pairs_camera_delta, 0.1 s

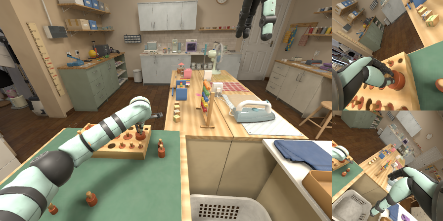R 147 -133 232, 3 86 50, 13 -50 86, 81, tips 13 -10 103, 18 89 104, 3 90 105. L -125 101 656, 2 86 50, 48 44 -76, 2, tips 13 -33 105, 20 -47 105, 5 -49 105. Base. Head 7 20. Camera 512, -2 -86 -50

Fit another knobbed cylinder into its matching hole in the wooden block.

R: position x=+0 y=+0 z=+0 | L: position x=+1 y=+16 z=+10 grip=-2 thumb thumb_x=+0 thumb_y=-4 thumb_z=-2 index index_x=+0 index_y=+3 index_z=-1 middle middle_x=+0 middle_y=+2 middle_z=-1 | base forward=+0 left=+0 turn_left=+0.0 | head pan=-0.1 tilt=+0.0
